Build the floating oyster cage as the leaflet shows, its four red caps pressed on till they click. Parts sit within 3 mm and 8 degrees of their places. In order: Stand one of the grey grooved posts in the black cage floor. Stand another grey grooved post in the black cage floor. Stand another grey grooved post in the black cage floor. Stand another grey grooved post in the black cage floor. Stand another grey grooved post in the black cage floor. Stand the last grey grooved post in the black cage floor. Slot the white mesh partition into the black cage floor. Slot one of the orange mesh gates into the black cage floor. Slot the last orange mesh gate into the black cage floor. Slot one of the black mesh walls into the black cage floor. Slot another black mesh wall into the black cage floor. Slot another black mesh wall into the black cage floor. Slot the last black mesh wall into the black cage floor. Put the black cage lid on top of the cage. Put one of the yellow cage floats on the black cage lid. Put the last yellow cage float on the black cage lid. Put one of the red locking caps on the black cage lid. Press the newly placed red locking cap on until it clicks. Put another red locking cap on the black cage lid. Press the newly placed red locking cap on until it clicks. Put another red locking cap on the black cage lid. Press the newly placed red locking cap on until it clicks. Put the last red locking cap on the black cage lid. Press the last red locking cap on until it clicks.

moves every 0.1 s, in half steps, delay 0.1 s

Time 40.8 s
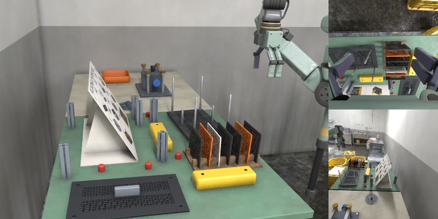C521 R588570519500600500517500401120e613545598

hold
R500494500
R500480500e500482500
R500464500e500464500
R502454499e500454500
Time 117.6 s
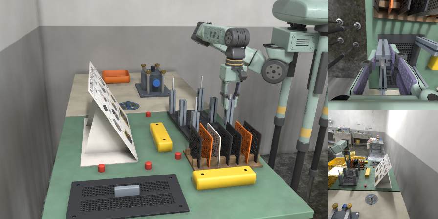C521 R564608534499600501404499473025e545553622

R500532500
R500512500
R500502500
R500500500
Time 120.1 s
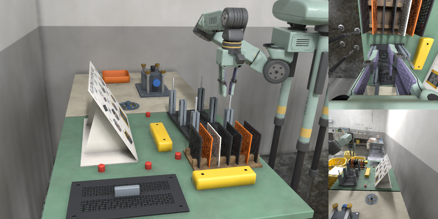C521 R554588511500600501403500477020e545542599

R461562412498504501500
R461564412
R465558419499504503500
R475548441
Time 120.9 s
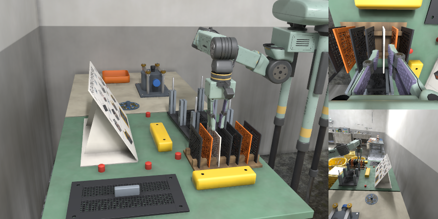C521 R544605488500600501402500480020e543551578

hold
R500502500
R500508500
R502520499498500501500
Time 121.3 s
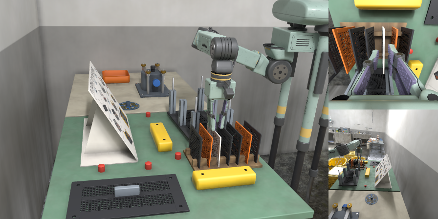C521 R544606488499600500402500480020e542552578

R500534500
R500542500
R500538500
R500528500
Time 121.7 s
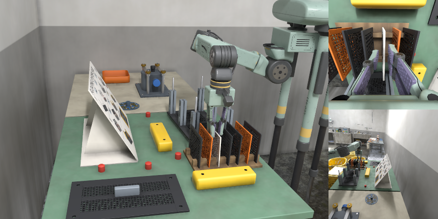C521 R544614488499600500402499480020e541555579

hold
R500504500
hold
R500500500500500500480
hold
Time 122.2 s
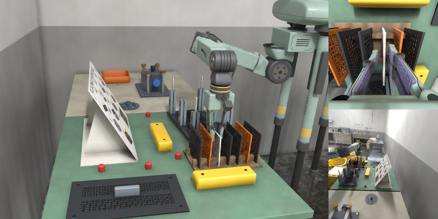C521 R544615488499600500402499480020e541556579

hold
hold
hold
hold
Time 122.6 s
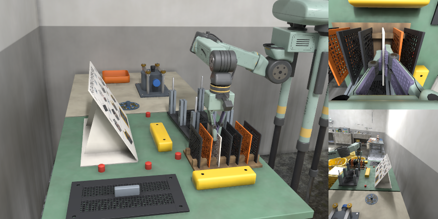C521 R544615488499600500402499480003e541556579

hold
hold
R500492500
R500478500
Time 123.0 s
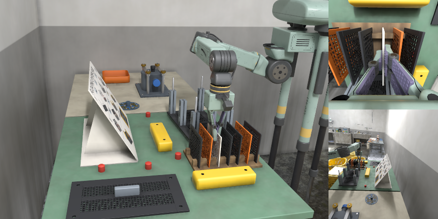C521 R544615488499600500402499480003e541556579

R500460500
R500444500
R499434509500506500500
R498428528500516500500
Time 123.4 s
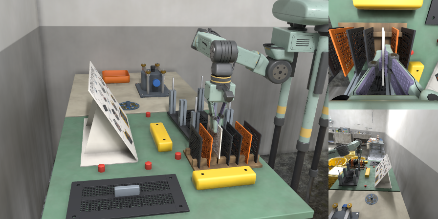C521 R544604489499600499402499481003e543551579

R494426546500528500500
R491420557502534499500e505478547
R492422561501536497500e500492546
R491428562502536499500e505482549
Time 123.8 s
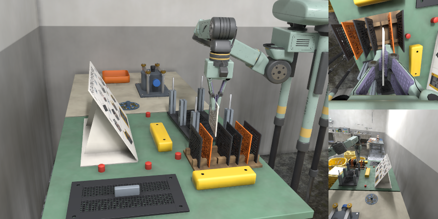C521 R542588500499600499400500504003e544545589

R491432564502536499500
R491432564502538499500
R491438562502536499500
R492440561502536499500e512484542
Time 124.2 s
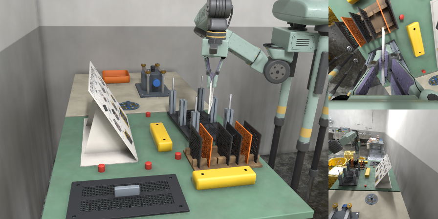C521 R541574513499600500405499530003e548538600

R492448561500536500500e505500542
R491466562500536500500
R491482562502536499500
R492492561502536499500
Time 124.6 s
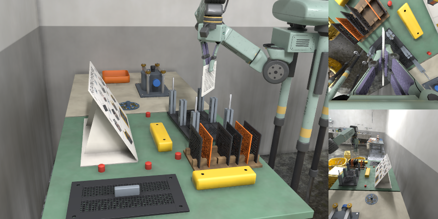C521 R539566527499600500416499554003e550537610

R492498561501536497500
R491500564499536498500
R491506562500536500500
R491512562500536500500
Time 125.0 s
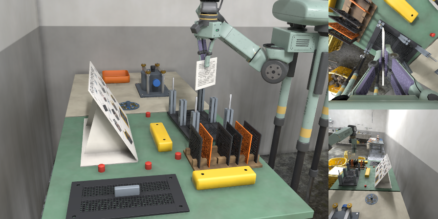C521 R537566540500600499433500574003e554536623

R491522562502538499500
R491532564502538499500
R491540564500536500500
R492540561500534500500
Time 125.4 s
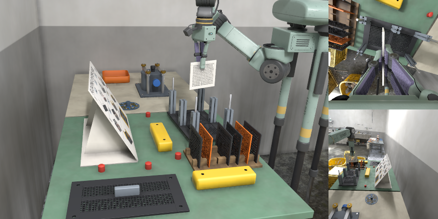C521 R536572553500600500456500590003e560537636

R493542555500532500500
R494542540500524500500
R497538522502514499500
R499530509
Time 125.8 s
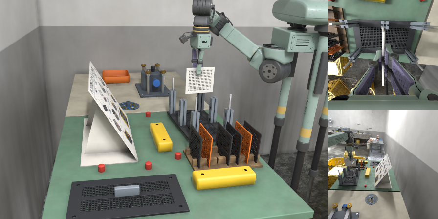C521 R534581562500600500472500596003e564540644

R501518502
hold
hold
hold
R500504500
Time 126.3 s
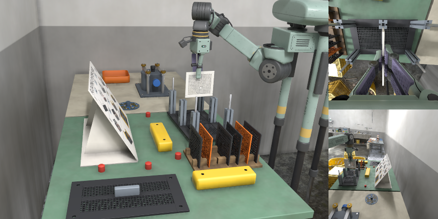C521 R535583562500600501473499596003e564541645

R500510500
R500514500
R500512500e495512504
R501510502
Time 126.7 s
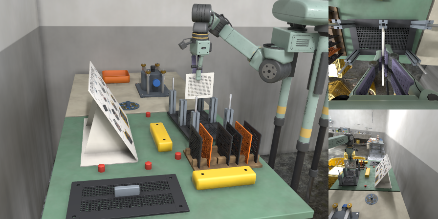C521 R535585562500600501473499596003e563542645

R502510499
hold
R500502500
hold
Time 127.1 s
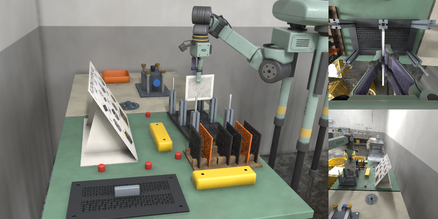C521 R535587562500600501473499596003e563543646

hold
R500514500
R500530500
R500548500
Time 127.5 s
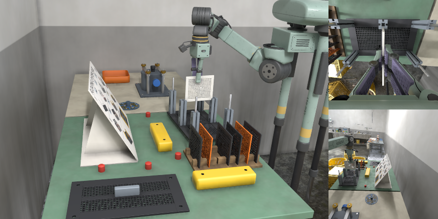C521 R535590562500600501473499596003e563544646

R500560500
R500568500
R500568500
R499564498
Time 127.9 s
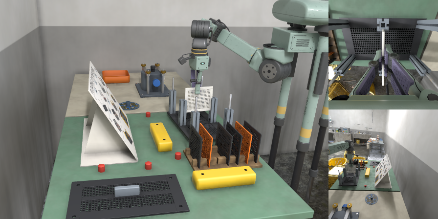C521 R535603562500600501473499596003e561549648

R499560498
R502542499
R502524499
hold
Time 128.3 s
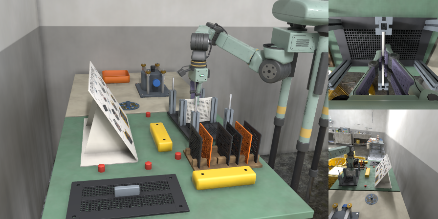C521 R535613562500600501473499596003e560553648

R500502500
hold
hold
R500500500500500500514
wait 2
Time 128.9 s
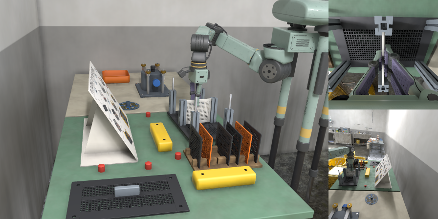C521 R535613562500600500473499596007e560553648

hold
hold
hold
R500494500
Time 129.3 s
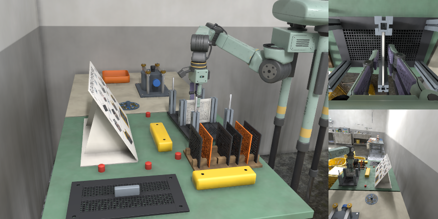C521 R535613562500600500473499596020e560553648

R500480500
R500462500500498500500
R499446498
R499442485500492500500
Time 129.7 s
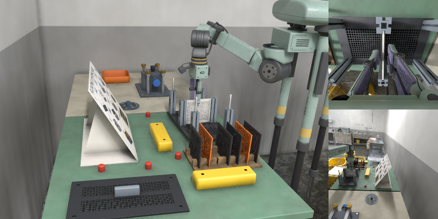C521 R535606562500600500472500596020e561550648

R500450466500480500500
R500458448500470500500
R501460439500466500500
R502460436500464500500
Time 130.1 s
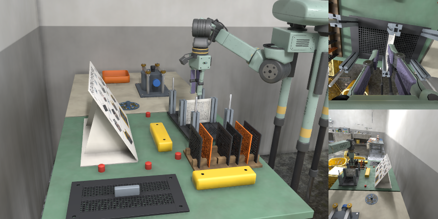C521 R535596552500600500454500589020e556547639

R503460438500464500500e467496437
R502462436500464500500
R501466437500464500500
R501474437500464500500
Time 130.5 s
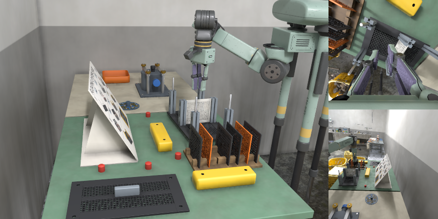C521 R535587539500600501432499574020e550545625

R501484437500464500500
R501494437500464500500
R500498435498464501500
R502500434498464501500
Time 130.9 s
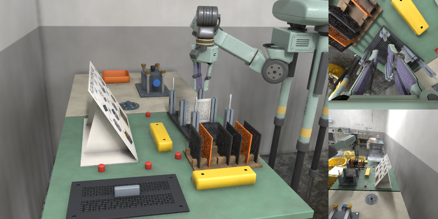C521 R535585525500600501415500553020e545546612

R502500436500464500500
R502502436500462500500
R501504437498464501500
R501514437498464501500
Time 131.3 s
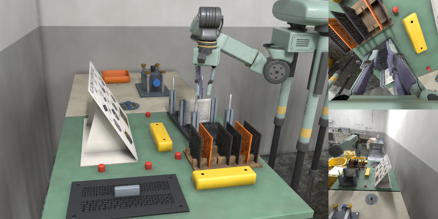C521 R535586512500600501404500529020e543547598

R501526437500464500500
R502542436500462500500
R502554434498462501500
R501558437498464501500
